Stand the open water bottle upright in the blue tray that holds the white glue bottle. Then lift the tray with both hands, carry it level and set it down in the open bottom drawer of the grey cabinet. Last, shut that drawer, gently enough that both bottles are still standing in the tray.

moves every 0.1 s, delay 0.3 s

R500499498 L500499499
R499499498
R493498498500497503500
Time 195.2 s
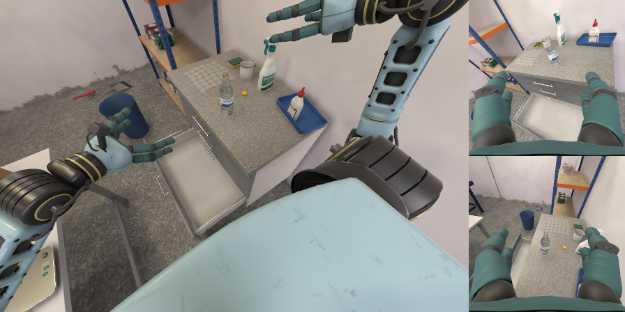C559 R534532360437535569572493569112t519434631i519566631m481566631r481434631e590585307 L445577314536534587583531454112t519566631i519434631m481434631r481566631e394587202

R483496496500493507500e498503499 L500500498
R472492494499488514500e496505499
R460488490497482521500e495507498
R452482486495477528500e493510498
R448475481492473537500e490513496
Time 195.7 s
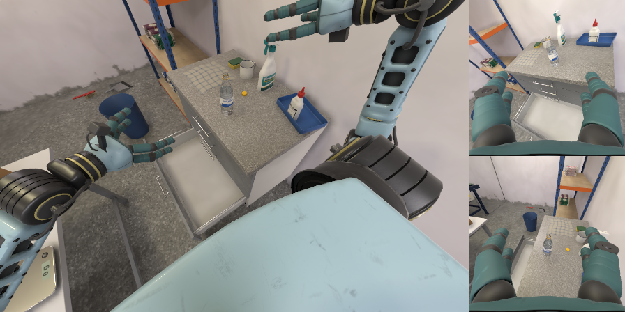C559 R531532360433533567569496572112t519434631i519566631m481566631r481434631e589585308 L445577314536534587583531454112t519566631i519434631m481434631r481566631e394587202

R450466479487471545500e488515496
R457458479481470553500e486517495
R470453486473471560500e484519494
R486452500465473565500e483520492
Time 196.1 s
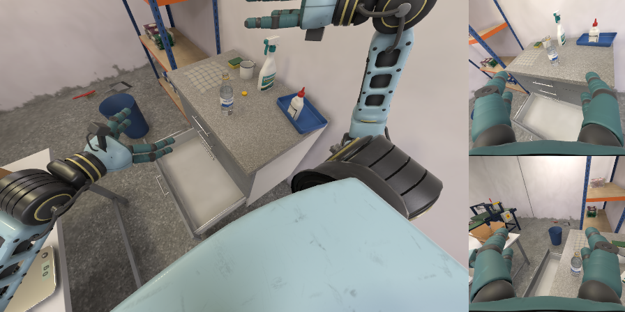C559 R516526355412512546547519586112t519434631i519566631m481566631r481434631e588588307 L445577314536534587583531454112t519566631i519434631m481434631r481566631e394587202

R502459520456476569500e481521491
R515475544448480570500e480521490
R523500567439485568500e479521489
R523533585432489564500e478521489
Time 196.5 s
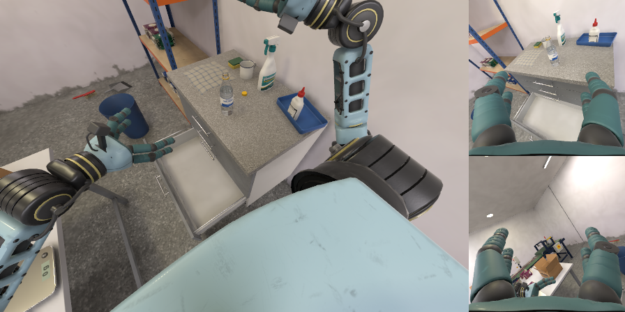C559 R506510351410462521494559581112t519434631i519566631m481566631r481434631e584593306 L445577314536534587583531454112t519566631i519434631m481434631r481566631e394587202

R517569592427494558500e479520488
R506604588423498551500
R492632574421500542500
R480649551422502533500
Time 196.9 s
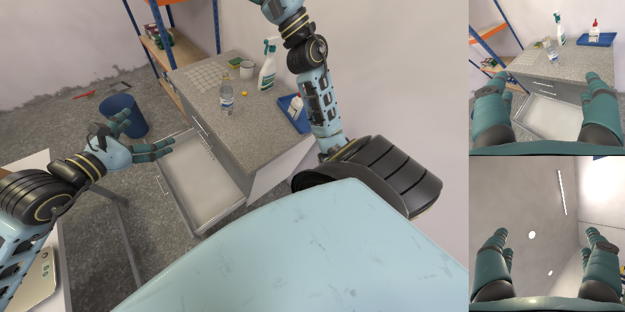C559 R513509372448428546432568529112t519434631i519566631m481566631r481434631e578599302 L445577314536534587583531454112t519566631i519434631m481434631r481566631e394587202

R472655524426503524500e486511490
R468649500431503516500e488509491
R468634481439502509500e489507493
R471613470448501505500e490505495
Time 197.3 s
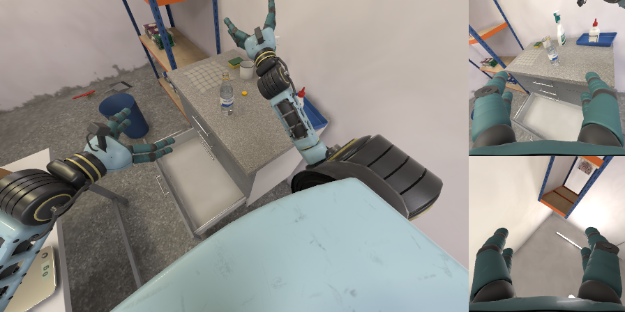C559 R512549397473470592407532483112t519434631i519566631m481566631r481434631e571605298 L445577314536534587583531454112t519566631i519434631m481434631r481566631e395587202

R477589466458500502500e491504496
R483564469469500500500e493503498
R490540478480500499500
R495520487489500499500
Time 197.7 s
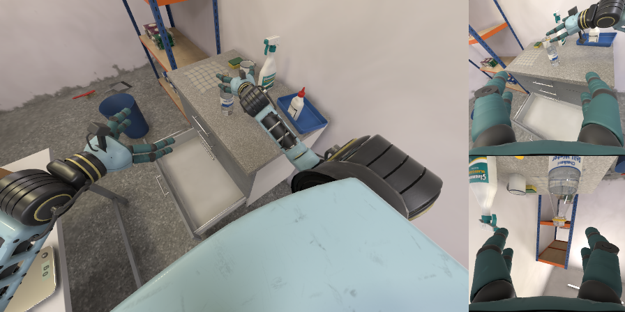C559 R502593392476529592404506473112t519434631i519566631m481566631r481434631e567608295 L445577314536534587583531454112t519566631i519434631m481434631r481566631e395587202

hold
hold
R500500499
hold
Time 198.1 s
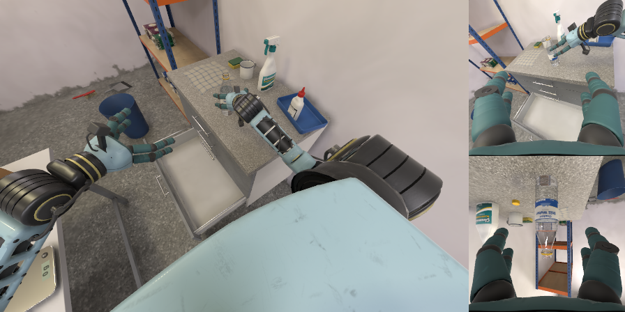C559 R499606385476549584404500472112t519434631i519566631m481566631r481434631e566609293 L445577314536534587583531454112t519566631i519434631m481434631r481566631e395587202

hold
hold
hold
R501499499
R501498498
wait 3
R500500500t500501500i500499500m500499500r500501500
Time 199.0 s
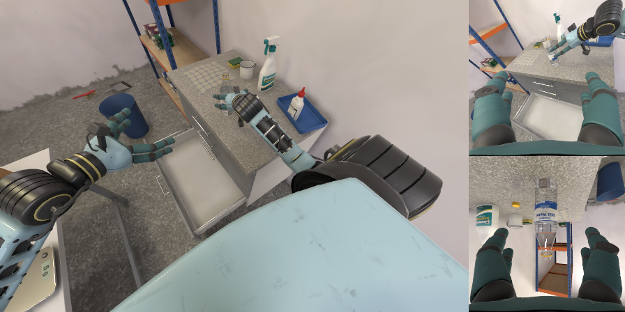C559 R498607385476550583404500472112t519434631i519566631m481566631r481434631e566609294 L445577314536534587583531454112t519566631i519434631m481434631r481566631e395587202

R499503505500499500500t500505500i500495500m500495500r500505500
R498506511
R496511519500498500500t500505500i500496500m500495500r500505500
R493514526500497500500t500504500i500496500m500496500r500504500
R492518531500497500500t500505500i500496500m500496500r500504500
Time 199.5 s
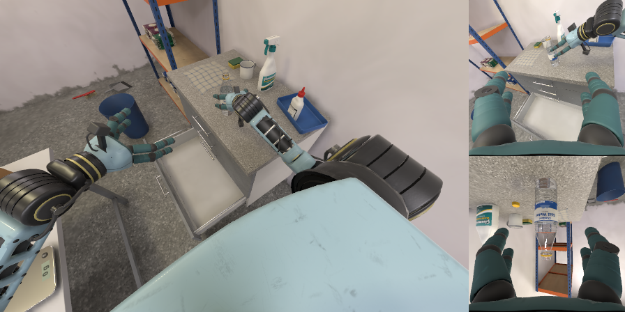C559 R498607386476550583404500472112t519436631i519564631m481564631r481436631e566609294 L445577314536534587583531454112t519566631i519434631m481434631r481566631e395587202

R491519535500496500500t500504500i500496500m500496500r500504500
R491519535t500504500i500496500m500496500r500504500
R491518534500496501500t500504500i500496500m500496500r500504500
R493515528t500504500i500496500m500496500r500504500
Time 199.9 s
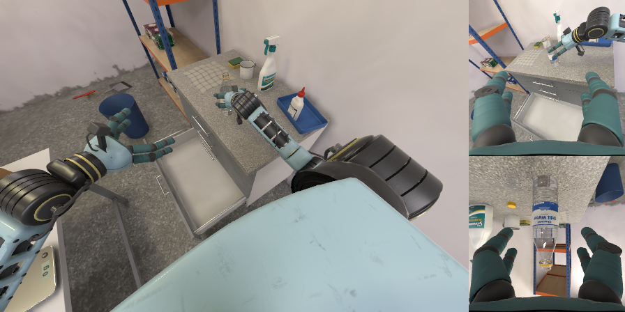C559 R496611393474550582405500470100t519442631i519559631m481558631r481442631e564608298 L445577314536534587583531454112t519566631i519434631m481434631r481566631e395587202

R495512522t500504500i500496500m500496500r500504500
R497507513500498500500t500504500i500496500m500496500r500504500
Rt500504500i500496500m500496500r500504500
Rt500504500i500496500m500496500r500504500
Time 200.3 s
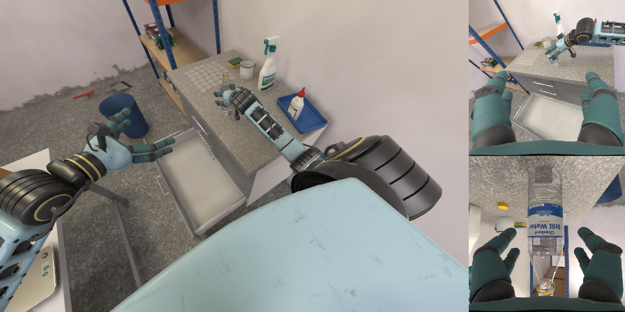C559 R493617404471550581406500466091t519447631i519554632m481554631r481446631e560605304 L445577314536534587583531454112t519566631i519434631m481434631r481566631e395587202

Rt500504500i500496500m500496500r500504500
Rt500504500i500496500m500496500r500504500
Rt500504500i500496500m500496500r500504500
Rt500504500i500496500m500496500r500504500
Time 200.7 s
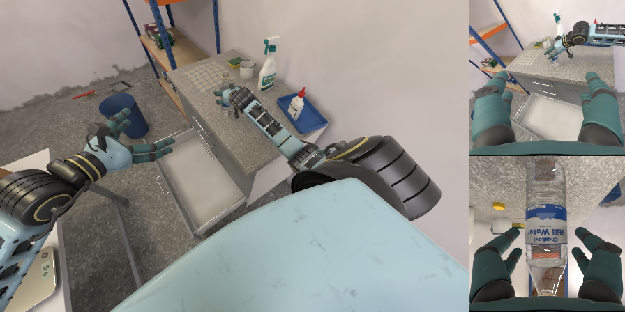C559 R492619408469550581406500465082t519452631i519550631m481550631r481450631e559604306 L445577314536534587583531454112t519566631i519434631m481434631r481566631e395587202

Rt500504500i500496500m500496500r500504500
Rt500505500i500496500m500496500r500504500
Rt500505500i500496500m500496500r500504500
Rt500505500i500496500m500496500r500504500
Rt500505500i500496500m500496500r500504500
Rt500500499i500496500m500495500r500505500
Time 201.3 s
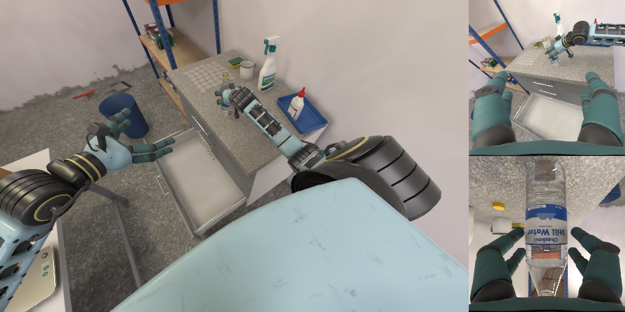C559 R492619408469550581407500464068t519459631i519543631m481543631r481457631e559604306 L445577314536534587583531454112t519566631i519434631m481434631r481566631e395587202

Rt500499500i500496500
Ri500495500m500495500r500505500
Ri500495500m500495500r500505500
Ri500500499m500495500r500501500
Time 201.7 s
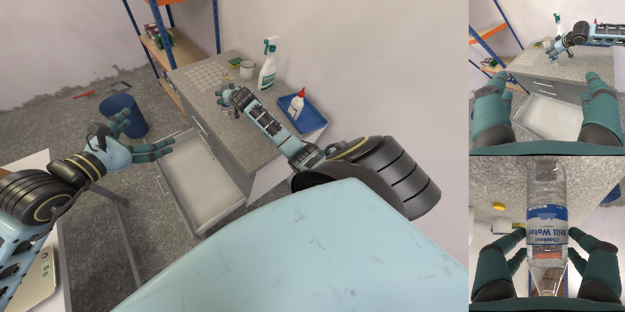C559 R492619408469550581407500464060t519463631i519539631m481539631r481461631e559604306 L445577314536534587583531454112t519566631i519434631m481434631r481566631e395587202

Rt500503499i500496499m500496499r500505499
Rt500510499i500486498m500487498r500514498
Rt500515498i500477496m500478495r500523495
Rt500515497i500476495m500476494r500525494
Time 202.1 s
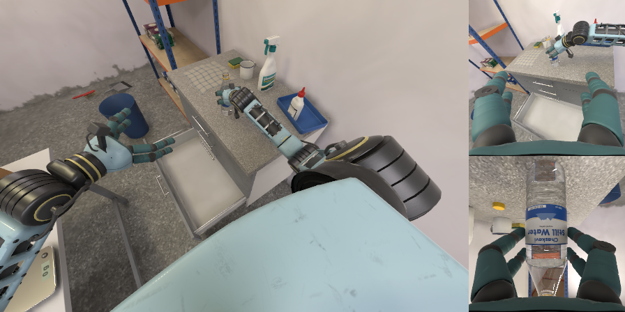C559 R492619408469550581407500464059t519462631i519536631m481535632r481463631e559604306 L445577314536534587583531454112t519566631i519434631m481434631r481566631e395587202

R500495499
R501490498
R503483491t500512498r500522495
R507480482501501500500
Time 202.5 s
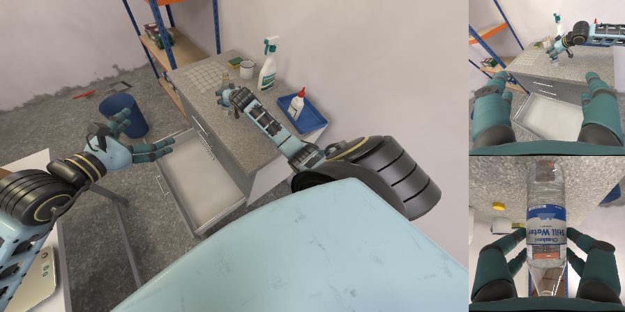C559 R492619408469550581407500464052t519465631i519533631m481532631r481466631e559604306 L445577314536534587583531454112t519566631i519434631m481434631r481566631e395587202

R513482468
R520486456501502500500e524509473
R527492447500502500500e530510463
R533496442500503500500
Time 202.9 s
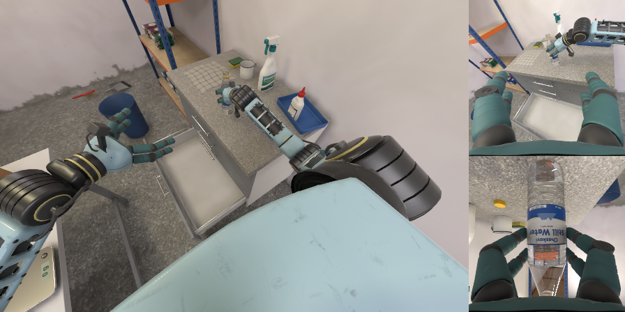C560 R493616405469550581406500465050t519467630i519533631m481532631r481468631e560604305 L445577314536534587583531453112t519566631i519434631m481434631r481566631e395587202

R538498441500503500500
R543499443500503500500
R548500447500504500500
R552500452500504500500
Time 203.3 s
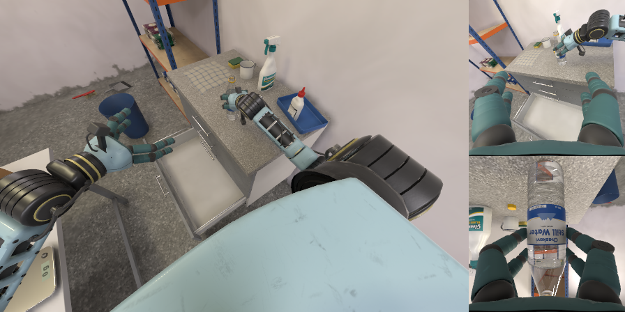C559 R501613391471550581406500466050t519467630i519533631m481532631r481468631e570607295 L445577314536534587583531453112t519566631i519434631m481434631r481566631e395587202

R557499459500505500500
R562498467501505500500
R566497478501506499500e532472448
R569496488501506499500e528469456
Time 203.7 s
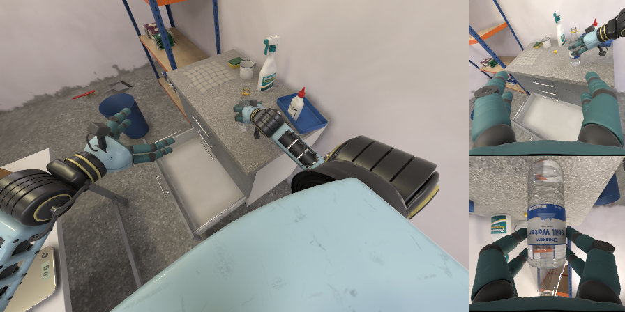C559 R515614374474550582405499470050t519467630i519533631m481532631r481468631e583605278 L445577314536534587583531453112t519566631i519434631m481434631r481566631e394587202

R570495499500506499500e525469468
R570494509500506499500
R569493518500506499500
R566491524501506500500e515480500
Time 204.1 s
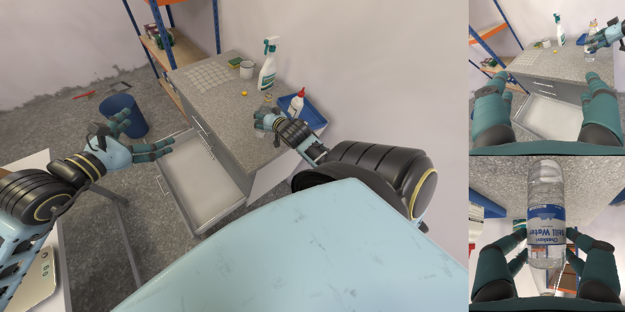C559 R535613366478550584403499475050t519467630i519533631m481532631r481468631e595597261 L445577314536534587583531453112t519566631i519434631m481434631r481566631e394587202

R564490529501506500500e510488506
R563489532501507500500e505496511
R562489533501507500500e504498516
R561489534501507499500
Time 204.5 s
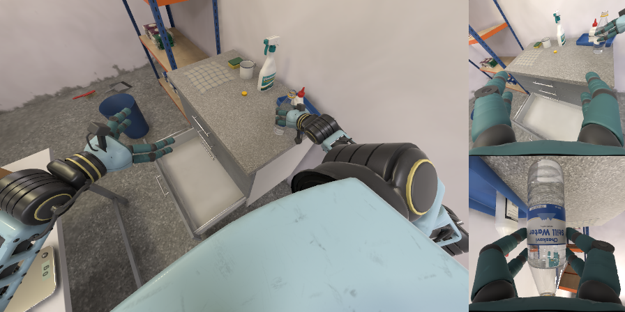C559 R557612371483551584402500480050t519467630i519533631m481532631r481468631e602587257 L445577314536534587583531453112t519566631i519434631m481434631r481566631e394587202

R559489533501507499500
R556489530501507499500e503498522
R551490523501507500500e500501517
R544491516501507500500e500501513
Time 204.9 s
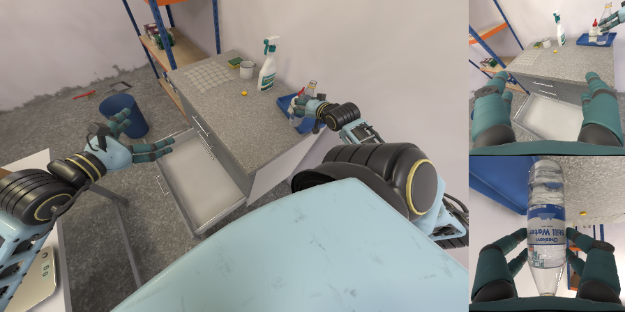C559 R576610382488550586401499487050t519467630i519533631m481532631r481468631e604585261 L445577314536534587583531454112t519566631i519434631m481434631r481566631e394587202

R535493508e501499507
R526495502500504500500e501498503
R516496499500503500500e501499501
hold
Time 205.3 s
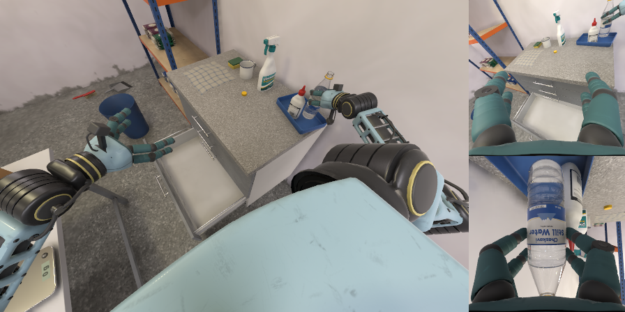C559 R593607391494550586400500494050t519467630i519533631m481532631r481468631e605584267 L445577314536534587583531454112t519566631i519434631m481434631r481566631e394587202

hold
hold
hold
hold
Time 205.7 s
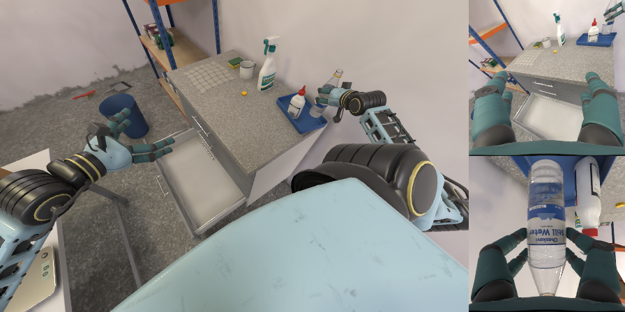C559 R600607392497550586400500497050t519467630i519533631m481532631r481468631e606583268 L445577314536534587583531454112t519566631i519434631m481434631r481566631e394587202

hold
hold
R499497497
hold
